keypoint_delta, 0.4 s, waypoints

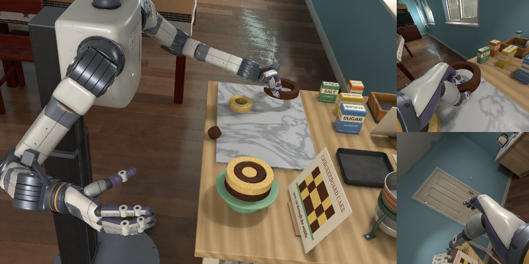R -68 598 599, 93 -17 33, 34 -2 -94, 96, tips 15 -12 123, 21 106 124, 4 106 125, -13 107 122, -28 104 102. L 410 927 1553, 55 83 -7, -36 16 -92, 8, tips 16 -30 124, 16 -62 125, 7 -44 66, -10 -41 57, -22 -40 52. Base. Camera 1874, 5 60 80, 100 -8 0

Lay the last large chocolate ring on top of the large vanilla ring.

R500500500 L461475414498499491497501473t500487496i502514495m500499497r500499499l500500499 B500500500
